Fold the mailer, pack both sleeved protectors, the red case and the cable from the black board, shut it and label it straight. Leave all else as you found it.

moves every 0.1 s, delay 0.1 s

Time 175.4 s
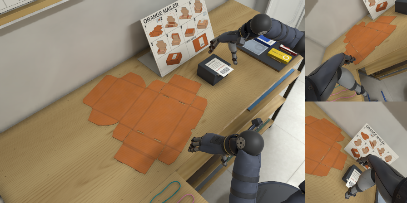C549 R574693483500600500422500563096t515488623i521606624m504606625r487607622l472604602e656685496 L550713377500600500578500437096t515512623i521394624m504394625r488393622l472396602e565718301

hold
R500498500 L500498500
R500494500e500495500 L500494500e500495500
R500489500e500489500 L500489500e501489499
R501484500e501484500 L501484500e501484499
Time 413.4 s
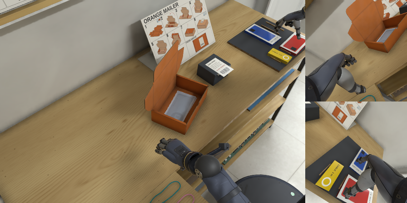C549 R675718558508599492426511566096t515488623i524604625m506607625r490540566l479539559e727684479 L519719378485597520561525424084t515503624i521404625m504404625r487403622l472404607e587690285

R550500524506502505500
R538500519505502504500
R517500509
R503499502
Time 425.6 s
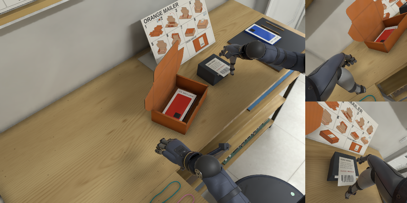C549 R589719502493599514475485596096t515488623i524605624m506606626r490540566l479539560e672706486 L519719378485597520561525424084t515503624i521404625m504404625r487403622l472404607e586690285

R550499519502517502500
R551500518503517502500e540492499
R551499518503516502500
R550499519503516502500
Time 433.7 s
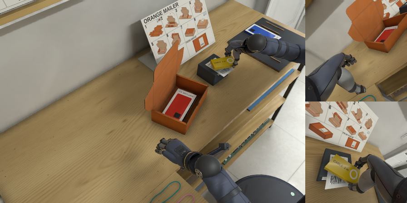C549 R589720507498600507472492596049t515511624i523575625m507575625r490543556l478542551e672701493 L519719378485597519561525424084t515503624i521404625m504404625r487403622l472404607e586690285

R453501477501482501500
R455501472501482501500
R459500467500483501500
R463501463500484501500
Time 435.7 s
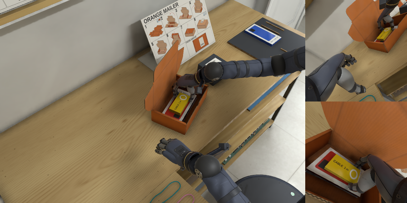C549 R534737465498600501412498547049t515511624i523575625m507575625r490543556l478542551e633701477 L519719378485597519561525424084t515503624i521404625m504404625r487403622l472404607e587690285

Rt501511499i500495499m499494499
Rt499500500i500499500m500499500
Rt500499500i500502500m500501500
Rt500498500i500503500m500503500
Rt500497500i500504500m500504500
Rt500493500i500509500m500511500r500499502l500499501
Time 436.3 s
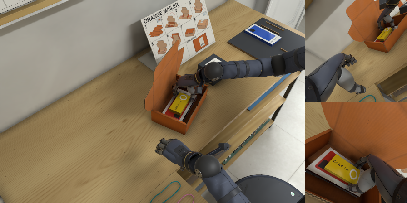C549 R534737465498600501412498547055t515508624i524578625m506578625r490543556l478542551e633701477 L519719378485597519561525424084t515503624i521404625m504404625r487403622l472404607e587690285

Rt500493500i500511500m500511500r501497503l501498505
Rt500497500r500498506l500499503
Rr500499504l501499505
Rt500502500l501499504
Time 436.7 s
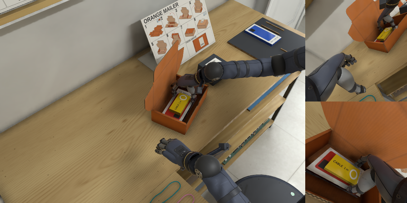C549 R534737465498600501412498547072t515502624i524589625m506589625r490540560l478540555e633701477 L519719378485597519561525424084t515503624i521404625m504404625r487403622l472404607e587690285

R501493500t500501500m500501500r500500502
R502481499501500502500r500500502l500499502
R506469496503500505500r500500502
R513461491504500507500r500500502l500500501
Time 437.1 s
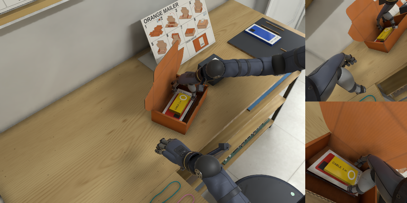C549 R534731464496600502412496547071t515503624i524589625m506590625r490540563l478539559e633700478 L519719378485597519561525424084t515503624i521404625m504404625r487403622l472404607e587690285

R520460486505500509500r500500502e511502508
R527464481505500509500r500500502e514504507
R524475483504500507500
R512489491
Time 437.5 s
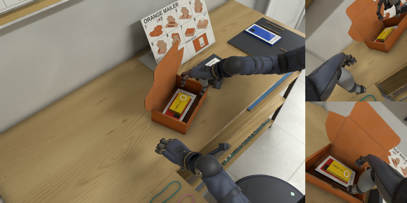C549 R543715458483598509413481546071t515503624i524590625m506590625r490540566l478539559e638702481 L519719378485597519561525424084t515503624i521404625m504404625r487403622l472404607e586690285

hold
hold
hold
hold
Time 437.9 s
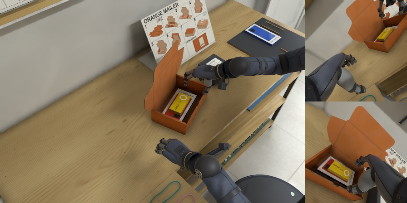C549 R545714457482598510414479546071t515503624i524590625m506590625r490540566l478539559e639702481 L519719378485597519561525424084t515503624i521404625m504404625r487403622l472404607e586690285

R499480504497498507500t500504500i500496500m500496500 L510501519502496498500t500495500i500504500m500504500r500503500l500504502
R497462509494496514500t500512500i500488500m500488500 L519502538504492496500t500487500i500512500m500512500r500511500l500512503
R498456513493495517500t500512500i500488500m500488500 L523502546505490495500t500487500i500512500m500512500l500512502
R497456514493495518500t500511500i500488500m500488500e514493518 L524501547505490495500t500488500i500512500m500512500r500511500l500511500
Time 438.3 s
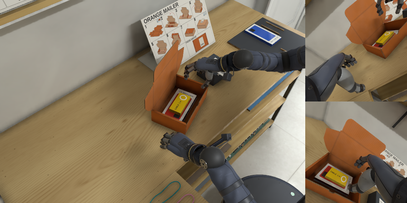C549 R543703459468595503415470544057t515510625i524582625m506582625r490540566l478539559e641701483 L524720388487597522567525430068t515494624i521412625m504411625r487410622l473413610e587697292

R493455514493495517500t500509500i500495500m500495500 L523502545505490495500t500489500i500512500m500512500r500511500
R488454516494495514500t500502500i500496500m500495500 L522502544505490496500t500494500i500507500m500508500r500508500
R481457519496497510500t500503500i500498500 L522503544505490495500t501493500m500502500r500507499l500502500
R475461524498499506500i500497500 L523503545505490495500t501500500i500503500m500503500l500504500
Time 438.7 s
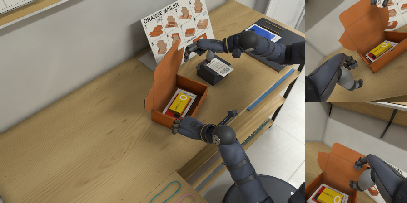C549 R539683465448585492421455541040t515519625i524574625m506574625r490540566l478539559e644698490 L534721408490595528579525444044t515483624i521424625m504424625r487422622l473421609e592711312

R470463526t500512498i499493499m500494498r500500498l501500498 L523503545505490495500t500497500i500504500m500504500r500505500
R470467525t500501500i500499500m499500500r500500501l501500500 L521502541505491496500t500494499m500502499e510508536
R482479515i500502500m500501500r500500501 L513501525503495498500t501481496i500510498m500505499r500502500e499501517
Rm500503501r500500501l500500501 L504500508t500498500i500502500m500501500
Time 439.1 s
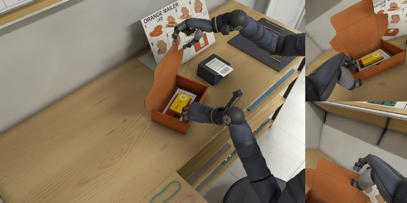C549 R526668476445583490422453542030t515525624i523570625m506570625r490540566l479539559e634688494 L543722427492594534587523457035t515478624i521428625m504427625r487427622l473425609e599717332

Lt499504501i500498500
Lt499509502i500495501
hold
Lt500505501i500494501m500497500r500501500
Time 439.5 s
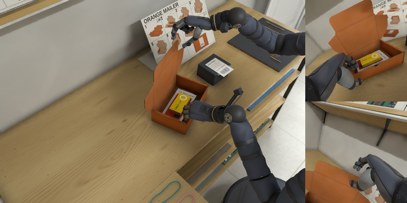C549 R526667476445583491422453541036t515521625i523572625m506572625r490540566l479539559e633687494 L544722427492594534588523458034t515478624i521428625m504428625r487427621l473425609e598717333

R499500500 Lt500514502i501486502m500489502r501512495l501506499
Lt500524501i502475501m501477502r502529476l504523491
Lt500528498i502476499m502472500r502531456l507536469
Lt500521497i502484498m502477498r502517457l505527458
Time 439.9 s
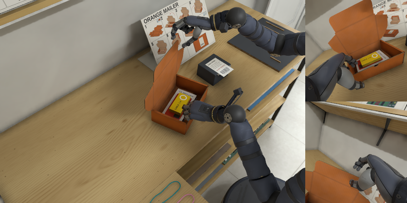C549 R526667476445583491422453542036t515521625i523572625m506572625r490540566l479539559e632687494 L544722427492594534588523457072t515496626i522407628m505411627r488450606l475442604e598717333

Li501491497r501504471l502511465
Ll500500481
Lr500500495
L499500500t500497501i500502500m500504500l500500497
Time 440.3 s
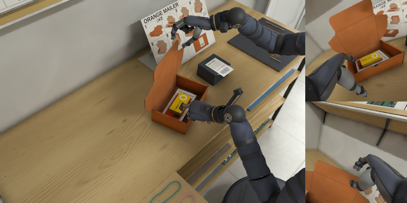C549 R526667476445583491422453542036t515521625i523572625m506572625r490540566l479539559e632687494 L544722427492594534588523457096t515512623i523398626m506394625r490460568l479461562e598717333

R501500500 L495505504t500489501i500509500m500512500
L492510508m500512500r500500499l500500499
L493511508t500488500i500505498m500512500e495499502
L497511505t500489500i500507499m500512500e494498497
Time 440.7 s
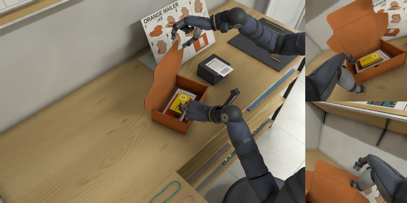C549 R526667476445583491422453542036t515521625i523572625m506572625r490540566l479539559e633687494 L541725430493594534588522457080t515501624i523408626m506405625r490460566l478461560e598717334

L499511504t500487500i500510500m500512500e494498496
L499510504t500487500i500512500m500512500e495498497
L499510504t500489500i500511500m500512500e498499498
L499510503t500490500i500512500m500512500
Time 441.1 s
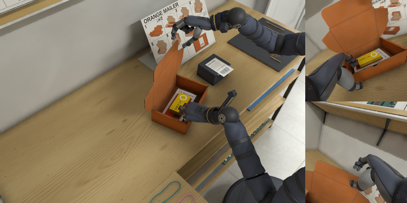C549 R526667476445583491422453542036t515521625i523572625m506572625r490540566l479539559e633687494 L541729431492594534588523457052t515487624i523419625m506420625r490460566l478461560e595716333

L500507502t500491500i500507500m500505500
Lt500498500i500505500m500504500
Lt500497500i500503500m500502500
hold
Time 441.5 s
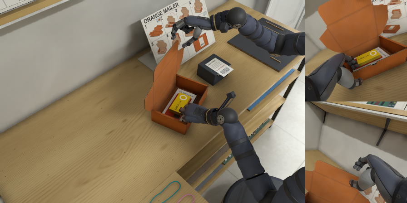C549 R526667476445583491422453542036t515521625i523572625m506572625r490540566l479539559e633687494 L540732432492594534588523457035t515478624i523429626m506429625r490460566l478461560e595716334

R500501500t500506500i500496500m500496500 Li500503500m500503500
R496506499m500495500 Lt500495500i500506500m500505500
R493511499t500506500i500496500m500495500 Lm500505500
R491513498t500505500i500495500m500495500 Lt500495500i500506500m500505500
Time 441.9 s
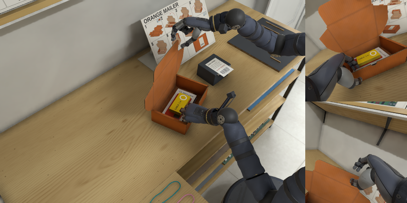C549 R525669476445583491422453542028t515526625i523569625m506568625r490540566l479539559e633687493 L540732432492594534588523457026t515475625i523434626m506434625r490460566l478461560e595716334

R491513498t500505500m500495500 Lt500495500i500506500m500505500
R491513498t500504500i500495500m500495500 Lt500495500i500506500m500505500
R492512498t500504500i500495500m500495500 Lt500495500i500506500m500505500
R496507499t500505500i500495500m500495500 Lt500495500i500506500m500505500
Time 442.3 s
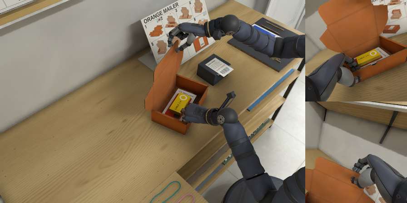C549 R521675475445583491422453542017t515531625i523564625m506562625r490540566l479539559e632689491 L540732432492594534588523457013t515469625i523441626m506440625r490460566l478461560e595716334

R499502500t500505500i500495500m500495500 Lt500495500i500506500m500505500
Rt500505500i500495500m500495500 Lt500495500i500506500m500505500
Rt499505500i500495500m500495500 Lt500495500m500505500
Rt499505500i500494500m500495500 Lt501495499i500504499m500502499
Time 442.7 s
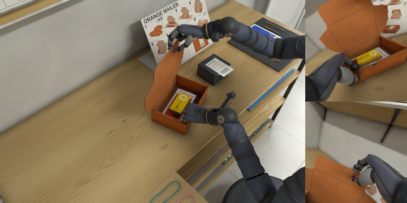C549 R520676475445583491422453542005t516537625i524558626m506556626r490540566l479539559e632690490 L540732432492594534588523457002t515464625i524447626m506446626r490460566l478461560e595716334

Rt500505500i500499500m500495500 Lt502484494i498509496m499506496r500499498l501500498
Rt501512495i499494497m500495497r500500499l500500499 Lt503473487i496514493m499510493r500500497
Rt503523489i497488494m499491493r500500497l500500497 Lt504469485i495516492m499512493r500500497l501500497
Rt504532483i496483492m498486490l501500497e502497504 Lt504470485i495517492m499513493r500500497
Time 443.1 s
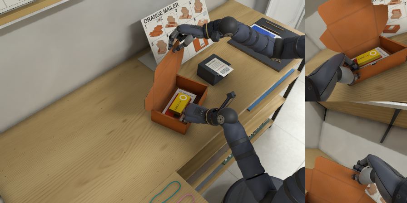C549 R520676475445583491422453542000t515540625i524556625m507553626r490540566l478539559e632690490 L540732432493594534588522457000t515461624i524448626m506448624r490460564l479461558e595716334

Rt504530484m499486492r500500497e503488514 Lr500500497l501500497
Rt504529485r500500497l501501498e505480522 Lr500500497
Rl501501498e505476524 Li492517492r500500497l500500498
Rr500500497l500500498e505474522 Lr500499497l500500498
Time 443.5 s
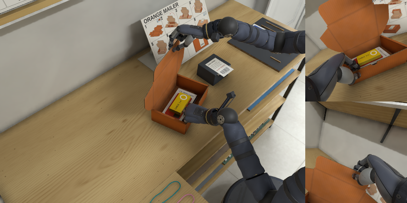C549 R520676475445583491422453542000t514542623i522556625m501552624r490540562l479540556e633685496 L540732432492594534588522458000t516461624i527449626m507448624r490460560l479461555e595716334

Rr500500497l500500498e504473520
Re503473518 Lr500499498l500499498
Rt504528486m504486492r500501497l500501498e502473516
R506502497503500505500e510489511
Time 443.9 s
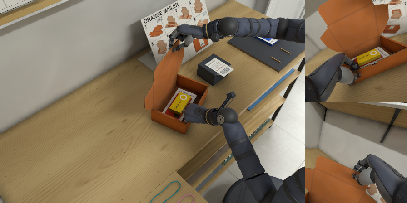C549 R520676475445583491422453542000t514542623i522555625m501553625r490540559l479540553e634674504 L540732432493594534588522457000t516460624i525449626m507448624r490459558l479460552e595716334

R514505492506500512500e519512504 Lr499499499l500499499
R520508489508500516500t503527486r500501499l500501499e525526498
R521509488509500517500
R517511490510500517500 Li494518491r500498499l500499499
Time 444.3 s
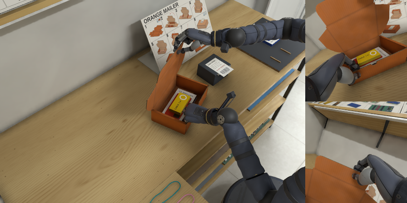C549 R526677472431572498432436537000t515542623i522556625m504553625r490541557l478541552e641675507 L540732432492594534588522457000t516460624i525449626m507448624r490458557l478459551e595716334

R511512493510500517500t502526487i498483493r499502499
R505513497509500517500
R499516500509500517500i498481492e515531479
R493520503509501517500e510531475
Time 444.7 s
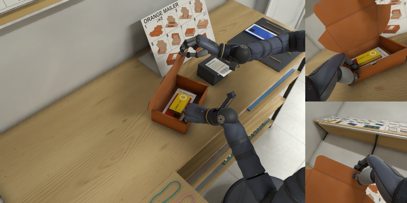C549 R530679470414551506452416526000t515544623i521558626m504554625r490543556l478542551e651688502 L541732432492594534588523457000t515460624i523448626m507448624r490457556l478458551e595716334

R489525506509501516500t501523489i499479491m500484491e505529474
R487531508509501515500e499523476
R486534508508501514500t500521490m499482490
R487535506507500513500
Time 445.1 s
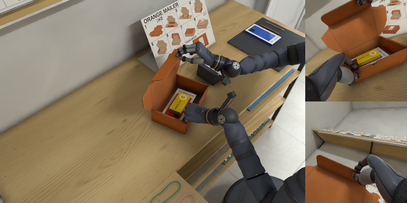C549 R526686472405527513475404514000t516544623i519555625m509555625r490543556l478542551e653699493 L541731432492594534588523457000t515460624i523448626m507448624r490457556l478458551e595716334

R490534505506500511500t500525487i501483492
R493525503504500506500
R497514501t502527486i501486494
R506498496497500494500t502528486i498490496
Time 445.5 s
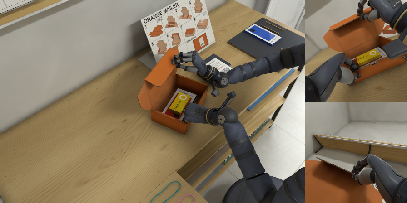C549 R522695474402511514489401506000t514540624i524552624m506556625r490543556l478542551e647700489 L541731432492594534588523457000t515460624i523448626m507448624r490457556l478458551e595716334

R517480491493500486500
R522473489491500483500
R521475489491500484500
R515483492494500488500
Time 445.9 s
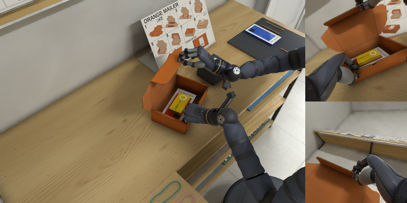C549 R530687470405531512471405516000t514541624i524553625m506554625r490543556l478542551e656703489 L540732432492594534588522457000t515460624i523449626m507448624r490457556l478458551e595716334

R507493496
Rt503528486i497488494m499485491
hold
hold
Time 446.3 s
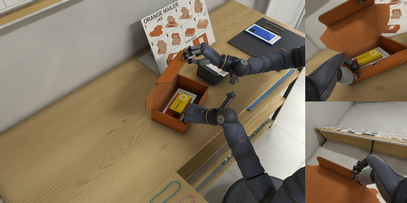C549 R532685468408538510464409519000t514541624i523553625m505553625r490543556l478542551e658702491 L540732432493594534588522457000t515460624i523449626m507448624r490457556l478458551e595716334

Rt501515494i499494498m500492496 Lt502485494i498509496m498506497
Rt501500500i500500501m501500500 Lt501500500i500501500m500501500
Rt500498500i500501500m501501500 L500499500t500501500i500499500m500499500
Rt500497500i500502500m501502500 Lt500502500i500497500m501497500
Rt500497499i500503499m500503499 Lt500502500i500496500m501496500
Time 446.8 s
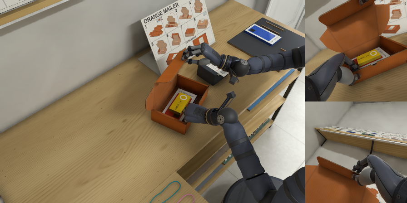C549 R532684468408538510464409519001t514539624i524555625m505555625r490543556l478542551e658702491 L540732432492594534588523457001t515463624i523447626m507447625r490457556l478458551e595716334

Rt500492500i500508500m500508500r500499502l500499501 Lt500507500i501490500m500492500r500501502l500501501
Rt501484500i500516500m500516500r501497503l500500503 Lt500515500i500483500m500484501r500504504l501503503
Rt501486501r500499505l500499503 Lt500513500i500484500m499485501r500501505l500501504
Rm501509500r500499503l501497504 Lm499490500r500501503l501501503
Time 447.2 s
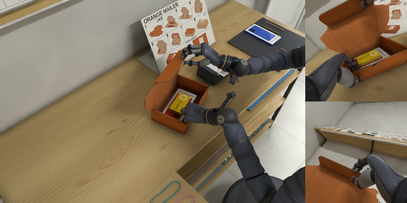C549 R532685468408538511464409519024t514528624i524567625m505567625r490541558l478541553e658702490 L540732432492594534588523457024t515473624i524434626m508435625r490459559l478460553e595716334

Rt500496500r500500502l501498505 Lr500499504l501500506
Rr500500502
Rt500499500r500500502l500501503 Lr500499503
Rr500500502l500500502 Lr500500502l500500501
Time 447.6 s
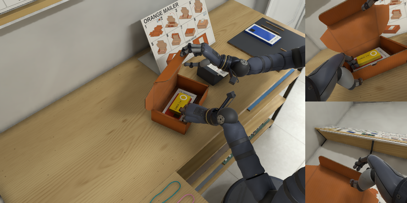C549 R532685468408538511464409519036t515522624i524572625m506572625r490541562l479539558e658702490 L540732432492594534588523457036t515479624i523427626m507428625r490459563l479461559e595716334

R501499500r500500502
Rr500500502 L500499500r500501501
Rr500500502 Lr500501501
R507497499 L501492497i500501499
R519493498 L501481493
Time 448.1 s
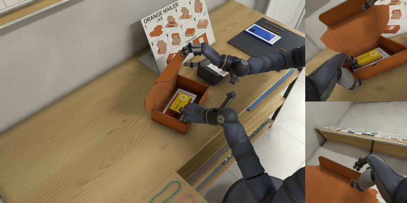C549 R533684468408538511464409519036t515521624i524572625m506572625r490541565l478539560e659702491 L540731432492594534588523457036t515479624i523427626m507428625r490459565l479461559e595716334

R526491502496500498500 L496473487502499498500r500500501
R525493510491500495500 L486471480506497495500
R520498517488500493500 L476472476509496493500
R514502520486500492500 L469474474511495491500
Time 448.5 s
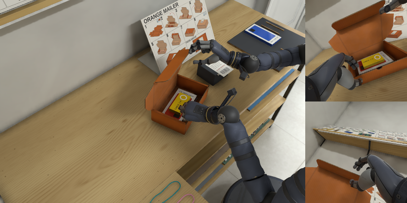C549 R542681470410542508461411525036t515521624i524572625m506572625r490541565l478539560e666699495 L538721427495592538589521460035t515479624i523428625m507428625r490460566l479461559e592715331

R510504522485501491500 L465475476511495490500
R509504522484501491500 L462475480512495490500
R509504523484501491500 L461475487511494491500
R507503523485500491500 L460475496510495491500
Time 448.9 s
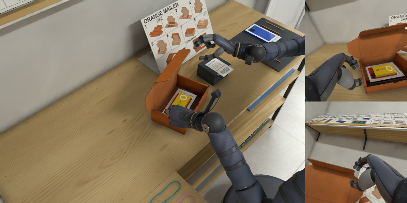C549 R548683479416554498451425544036t515521624i524572625m506572625r490541565l478539560e672691503 L524710417504585553594514470036t515479624i523428625m507428625r490460566l479461559e586711325

R504504523485500491500e506474518 L458475504510495492500
R501505523485501491500e503474517 L458476507509495493500
R499505522485501491500e501477514 L458476508509495493500
R496504521485501491500 L459476507509495492500
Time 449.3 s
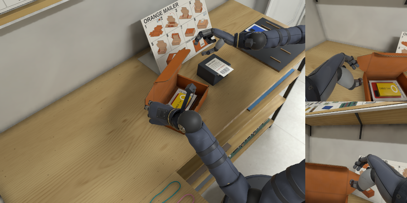C549 R550686488424563485442444559036t515521624i524572625m506572625r490541565l478539560e675681510 L506698418509575566598506479036t515479624i523428625m507428625r490460566l479461559e575706332

R493504521485501491500 L469481505507496494500
R491505521484500491500 L485491503
R490505521484500491500
R490505521485501491500
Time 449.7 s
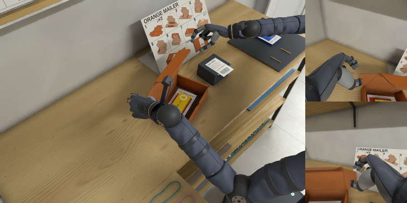C549 R547688497433567470436468570036t515521624i524572625m506572625r490541565l478539560e673673515 L493691420512567573599499484036t515479624i523428625m507428625r490460566l479461559e567700339

R490505521485501491500
R489505520485500491500
R491503515488500493500
R495501507
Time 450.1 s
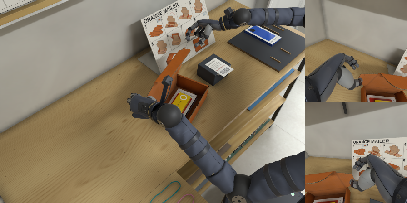C549 R543690506442567455434494575036t515521624i524572625m506572625r490541565l478539560e667667517 L493691420512567573599500484036t515479624i523428625m507428625r490460566l479461559e567700339

hold
hold
hold
hold
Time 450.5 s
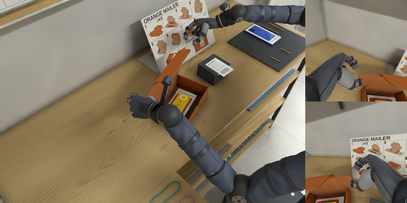C549 R541691507444567451434499575036t515521624i524572625m506572625r490541565l478539560e665666517 L493691420512567573599500484036t515479624i523428625m507428625r490460566l479461559e567700339

R496505496t500505500i500496500m500495500 L501506505t500495500i500504500m500504500
R492510492 L503511510
R490513490i500496500m500495500 L503513512t500495500m500504500
R490513490t500504500i500496500m500495500 L503512512t500496500i500504500m500504500
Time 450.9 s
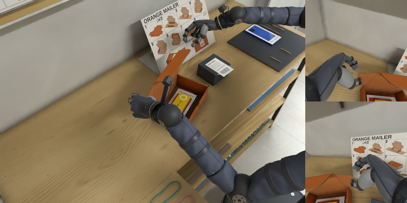C549 R540693506444567452434499575029t515525624i524569625m506569625r490541565l478539560e664668516 L494693422512567573599500484029t515475624i523431625m507431625r490460566l479461559e568701340

R490512490499499500500t500504500i500496500m500495500 L504512512500499500500t500496500m500504500
R491511490t500504500i500496500m500495500 L503511511t500496500i500504500m500504500
R494506494500500500500t500504500i500496500m500495500 L502506506t500496500i500504500m500504500
R498502498t500504500i500496500m500495500 L501502502t500496500m500504500
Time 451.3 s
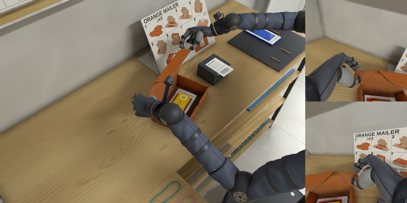C549 R536698501444566450434500575020t515529624i524565625m506563625r490541565l478539560e659672514 L495698428511567573599500485020t515470624i523435625m507436625r490460566l479461559e570702343

Rt500504500i500496500m500495500 Lt500496500i500504500m500505500
Rt500504500i500496500m500495500 Lt500496500i500504500m500505500
Rt500504500i500496500m500494500 Lt500496500i500504500m500505500
Rt500504500i500496500m500500499 Lt500496500i500504500m500505500
